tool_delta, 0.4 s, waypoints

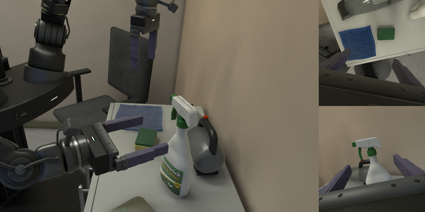R 4 332 457, 87 0 50, 50 0 -87, 110. L -30 261 766, 0 100 0, -39 0 -92, 110. Camera 539, 4 49 87, 100 -8 0

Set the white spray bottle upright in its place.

done
